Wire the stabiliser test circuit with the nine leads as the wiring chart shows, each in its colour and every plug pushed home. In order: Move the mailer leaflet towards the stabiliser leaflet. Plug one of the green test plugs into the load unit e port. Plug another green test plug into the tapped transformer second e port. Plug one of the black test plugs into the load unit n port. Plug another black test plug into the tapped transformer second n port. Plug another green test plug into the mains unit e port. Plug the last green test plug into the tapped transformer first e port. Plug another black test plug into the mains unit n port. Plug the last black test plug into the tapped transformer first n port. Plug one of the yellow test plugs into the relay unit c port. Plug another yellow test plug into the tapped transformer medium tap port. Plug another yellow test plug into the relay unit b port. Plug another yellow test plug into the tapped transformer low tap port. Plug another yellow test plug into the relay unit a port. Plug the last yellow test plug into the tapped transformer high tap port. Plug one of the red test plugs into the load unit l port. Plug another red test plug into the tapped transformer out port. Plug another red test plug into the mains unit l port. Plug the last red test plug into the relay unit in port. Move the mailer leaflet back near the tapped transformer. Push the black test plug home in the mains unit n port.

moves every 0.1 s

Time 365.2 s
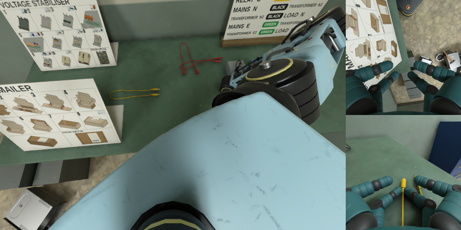C568 R612640319590529467466500406033t519476609i519524609m481508628r481489630e590554323 L371564257500600500488500401032t519524609i519476609m481483631r481517631e385538187 E460568

hold
hold
Rm500484491r500516492
hold
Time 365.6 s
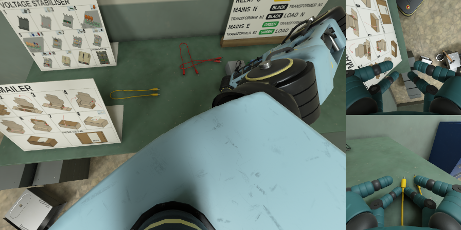C568 R612640319590529467466500406033t519476609i519524609m481508628r481490629e591554323 L371564257500600500488500401032t519524609i519476609m481483631r481517631e385538187 E460568

Rr500516492
hold
Rm500486492
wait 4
R502487499502508504500
R503474500504517508500
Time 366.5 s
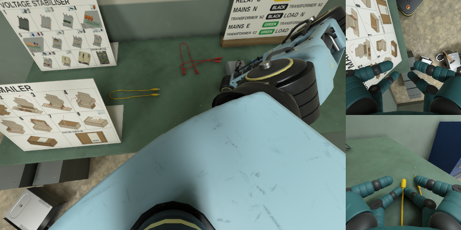C568 R612639318589529466464500407033t519476609i519524609m481507628r481490629e591553322 L371564257500600500488500401032t519524609i519476609m481483631r481517631e385538187 E460568

R504459500508527513500e527455470
R505451501512535516500
R505449501515540517500
R505451502518543517500
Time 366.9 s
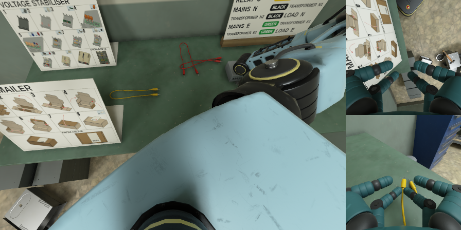C568 R613627319572544447440501420033t519476609i519524609m481507628r481490629e600538311 L371564257500600500488500401032t519524609i519476609m481483631r481517631e385538187 E460568

R504456505520544515500
R503463508522545513500
R502473511523545510500e512488460
R501481513524545507500
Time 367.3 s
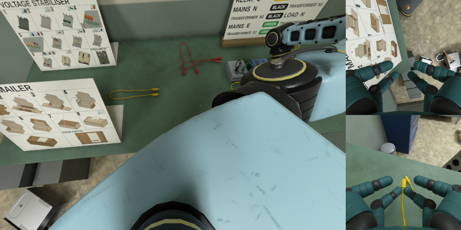C568 R613614321529569434408503462033t519476609i519524609m481507628r481490629e605529297 L371564257500600500488500401032t519524609i519476609m481483631r481517631e385538187 E460568

R500490516525545504500
R500496518525545501500
R498499520526544498500
R497501521525544495500
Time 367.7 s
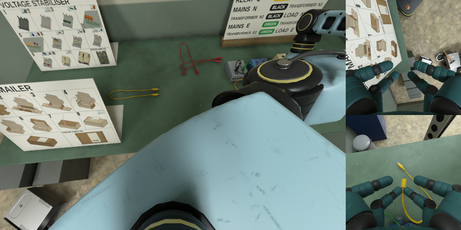C568 R612612327498586449401504511033t519476609i519524609m481507628r481490629e607529288 L371564257500600500488500401032t519524609i519476609m481483631r481517631e385538187 E460568

R496501523524544491500
R496502524523544489500
R495502526522544486500
R495503527520544484500
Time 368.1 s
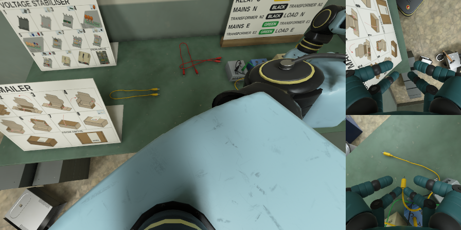C567 R610613336490596476418506556033t519476609i519524609m481507628r481490629e608527280 L371564257500600500488500401032t519524609i519476609m481483631r481517631e385538187 E460568

R495503529518544481500e498492493
R495503532516543479500e496489507
R495503536513543478500e495490522
R496504541510542477500e493493538
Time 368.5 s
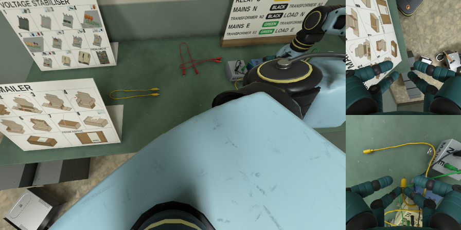C567 R609614346505600494455508589033t519476609i519524609m481507628r481490629e607524281 L371564257500600500488500401032t519524609i519476609m481483631r481517631e385538188 E460568

R497504550507541477500e491504554
R499506558505538477500
R499511557503530481500
R500516549502521487500
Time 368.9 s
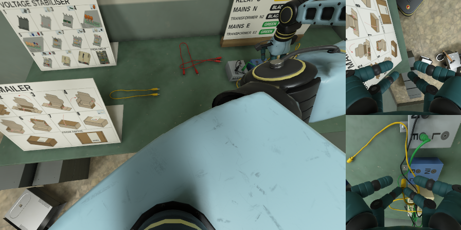C567 R610615360524597494493508599033t519476609i519524609m481507628r481490629e604527299 L371564257500600500488500401032t519524609i519476609m481483631r481517631e385538187 E460568

R500514532501511492500
hold
hold
hold
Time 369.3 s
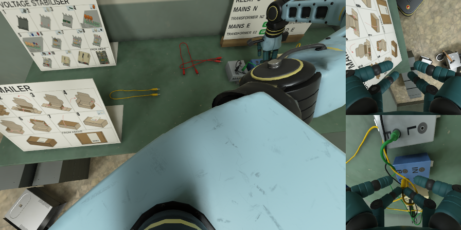C568 R610619370531594490507508599033t519476609i519524609m481507628r481490629e601532307 L371564257500600500488500401032t519524609i519476609m481483631r481517631e385538187 E460568

hold
hold
hold
R498503500501500503500
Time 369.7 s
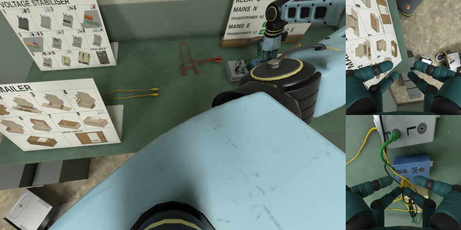C568 R610619371532594491507507599033t519476609i519524609m481507628r481490629e601532308 L371564257500600500488500401032t519524609i519476609m481483631r481517631e385538187 E460568

R497505501502500505500
R497506501502501505500
R498506500
R499506499501500502500
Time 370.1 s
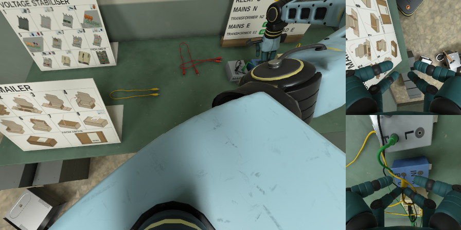C568 R609621371528596492507506600033t519476609i519524609m481507628r481490629e601533308 L371564257500600500488500401032t519524609i519476609m481483631r481517631e385538187 E460568

R500506499
R500507499
R500507499
hold
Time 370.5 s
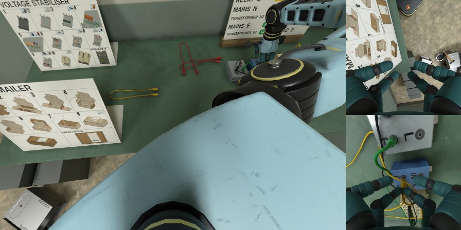C568 R609623372527596493507506600033t519476609i519524609m481507627r481490629e601533309 L371564257500600500488500401032t519524609i519476609m481483631r481517631e385538187 E460568

hold
R501504499
hold
hold
R501498499
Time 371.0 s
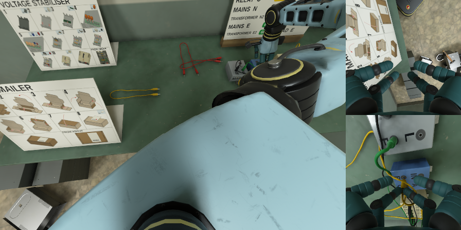C567 R609623372527596493507505600033t519476609i519524609m481507627r481490629e601533309 L371564257501600500488500401032t519524609i519476609m481483631r481517631e385538188 E460568

R502494499
R503494498
R503496497
R502500496
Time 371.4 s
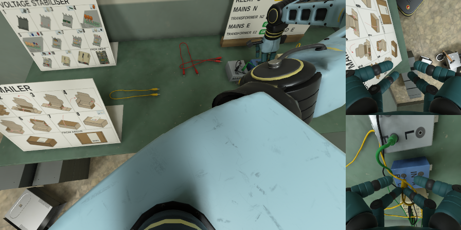C568 R609622371527596493507506600033t519476609i519524609m481507627r481490629e601533307 L371564257500600500488500401032t519524609i519476609m481483631r481517631e385538187 E460568

R501503497
R500506498
R500507499
hold
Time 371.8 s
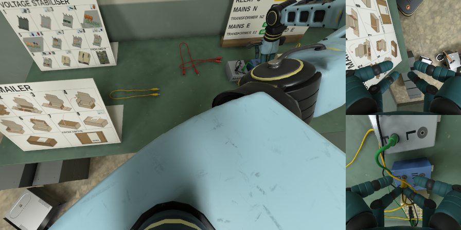C568 R609624371527596492507506600033t519476609i519524609m481507627r481490629e601533308 L371564257500600500488500401032t519524609i519476609m481483631r481517631e385538187 E460568

hold
hold
R501505499
R501507499
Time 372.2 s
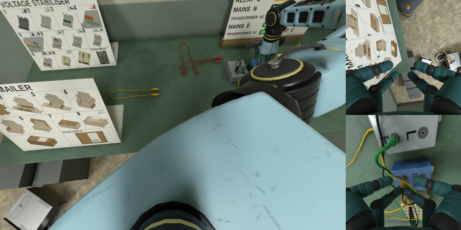C567 R609624371527596493507506600033t519476609i519524609m481507627r481490629e601533309 L371564257500600500488500401032t519524609i519476609m481483631r481517631e385538187 E460568

R501510499
R501510500
R501511499
R501513499
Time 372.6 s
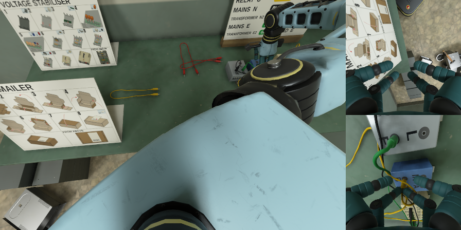C567 R610625371528596493507505600033t519476609i519524609m481506626r481490629e601534310 L371564257501600500488500401032t519524609i519476609m481483631r481517631e386538188 E460568

R502514499
R502515499
R503516500
R503516500
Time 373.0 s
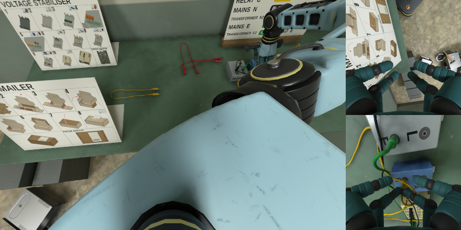C567 R610626372529596493507505600033t519476609i519524609m481505624r481489628e602534311 L371565257501600500488500401032t519524609i519476609m481483631r481517631e386538189 E460568

R503516501
hold
R502515502
hold
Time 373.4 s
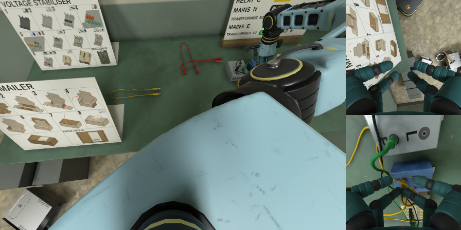C567 R610626372529595493507505600033t519476609i519524609m481505624r481489628e601535312 L371564257501600500488500401032t519524609i519476609m481483631r481517631e386538189 E460568

R501514500
R500512499
R501505498
R502502498
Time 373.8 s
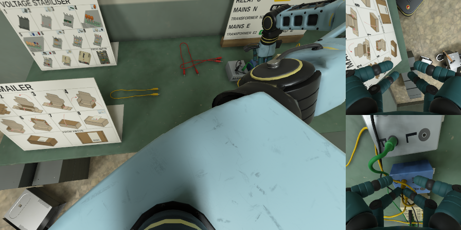C567 R610627371528596493507505600033t519476609i519524609m481506625r481490628e601535311 L371564257501600500488500401032t519524609i519476609m481483631r481517631e386538188 E460568

R502501499
hold
R502502499
hold
hold
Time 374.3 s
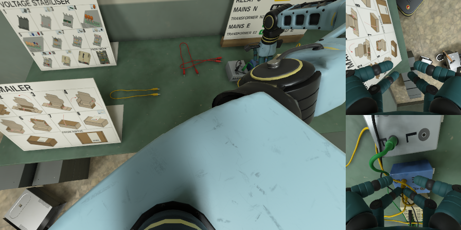C567 R609627371527596493507506600033t519476609i519524609m481507626r481490628e601534310 L371564257501600500488500401032t519524609i519476609m481483631r481517631e385538187 E460568

Rm500510500r500492499
Rm500508499r500493498
Rm500507498r500493498
Rm500509499r500492499
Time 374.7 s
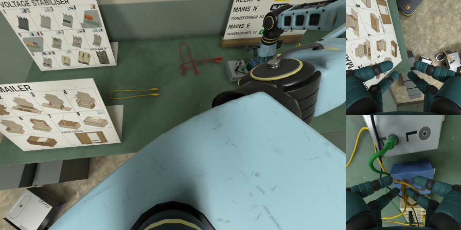C568 R609627371527596493507506600033t519476609i519524609m481513625r481484627e600534310 L371564257500600500488500401032t519524609i519476609m481483631r481517631e385538187 E460568

Rm500511501r500497501
Rm500506503r500499502
Rm500499503r500502503
Rm500494503
